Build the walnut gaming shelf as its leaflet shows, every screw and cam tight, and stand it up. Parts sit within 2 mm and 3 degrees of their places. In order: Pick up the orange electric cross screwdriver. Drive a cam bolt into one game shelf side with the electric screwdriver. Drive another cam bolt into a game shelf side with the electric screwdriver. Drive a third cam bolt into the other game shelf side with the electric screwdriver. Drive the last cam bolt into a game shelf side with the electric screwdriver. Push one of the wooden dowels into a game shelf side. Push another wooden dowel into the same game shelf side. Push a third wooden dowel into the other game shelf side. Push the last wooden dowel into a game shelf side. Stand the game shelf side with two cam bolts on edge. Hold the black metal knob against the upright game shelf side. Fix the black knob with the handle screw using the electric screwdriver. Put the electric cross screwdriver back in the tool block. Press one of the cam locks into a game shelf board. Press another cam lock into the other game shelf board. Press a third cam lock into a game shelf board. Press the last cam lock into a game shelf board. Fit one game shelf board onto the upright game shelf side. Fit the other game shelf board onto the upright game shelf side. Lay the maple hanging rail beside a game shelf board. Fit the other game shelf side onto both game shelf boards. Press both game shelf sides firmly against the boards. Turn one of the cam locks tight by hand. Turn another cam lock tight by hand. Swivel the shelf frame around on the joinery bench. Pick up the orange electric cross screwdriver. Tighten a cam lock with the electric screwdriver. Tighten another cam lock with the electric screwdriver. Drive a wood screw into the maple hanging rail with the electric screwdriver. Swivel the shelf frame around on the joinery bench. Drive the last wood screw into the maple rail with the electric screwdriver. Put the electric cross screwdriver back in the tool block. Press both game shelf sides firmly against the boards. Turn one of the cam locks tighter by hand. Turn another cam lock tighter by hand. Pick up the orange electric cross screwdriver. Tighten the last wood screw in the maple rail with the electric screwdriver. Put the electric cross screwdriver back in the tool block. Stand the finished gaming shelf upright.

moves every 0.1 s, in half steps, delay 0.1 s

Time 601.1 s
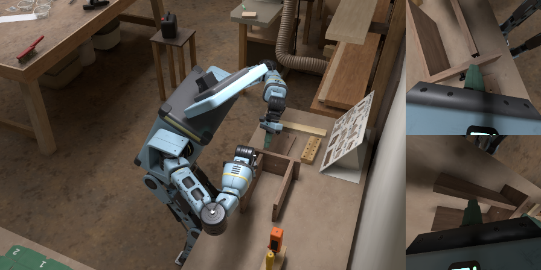C542 R534839551512595530490471595000e490799466 L560842604474580446438528573000e567799713

R488500472527560515500 L499504514483456551500
R486500472529560517500 L497504512486462550500
R487498470528560519500 L498504510488472538500
R486498472530558520500 L500502506494484523500
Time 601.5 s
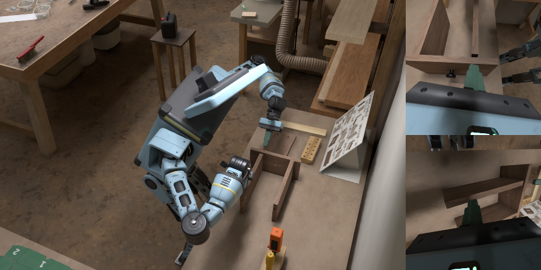C542 R532838546517589541531455584000e477801462 L560843607467563430413508549000e559798720

R486500472532556522500e419496486 L499502504497492512500
R486500472533554527500e424490489
R488504474534552529500 L500500500
R487508476535550531500
